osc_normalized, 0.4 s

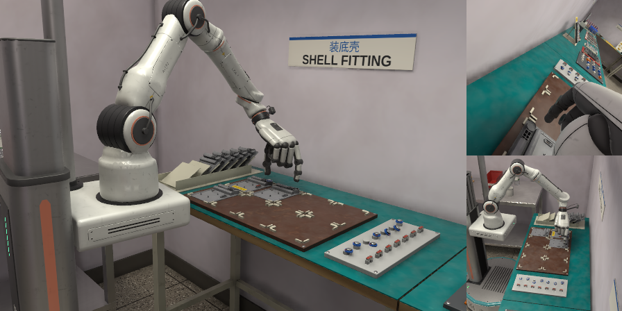R 633 29 66, 1 -2 -100, 19 -98 2, 70, tips 21 4 177, 21 128 178, 9 63 92, -14 60 81, -31 58 74. Base. Camera -341 -998 456, 58 78 -23, 81 -59 2

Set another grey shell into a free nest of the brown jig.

[-0.205, 0.474, 0.212, 0.025, -0.200, 0.009, -0.08, 0.000, 0.000, 0.000, 0.000, 0.000, 0.000, 0.000, -0.001, 0.048, 0.000, -0.013, 0.039, 0.002, -0.004, 0.027, 0.000, 0.000, 0.000]
